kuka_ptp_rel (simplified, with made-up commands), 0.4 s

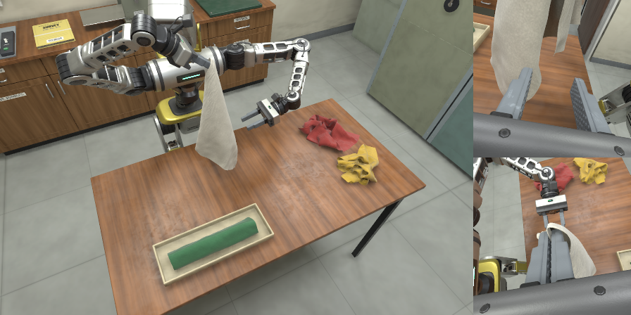R joints 141 35 -95 85 -23 73 -30, 358 -11 1348, 0 77 -64, 100 0 0, 2. L joints 91 80 -105 120 -16 50 -93, 339 143 1028, -3 -97 -25, -100 3 0, 45. Torso joints 392. Base. Camera 1115 -266 1845, -59 28 -76, 42 91 1

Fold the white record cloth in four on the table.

R: GRIP(0.0)
L: PTP_REL {A1 -1.45, A2 -3.65, A3 0.17, A4 2.59, A5 -1.15, A6 -6.40, A7 0.86}
L: GRIP(41.6)
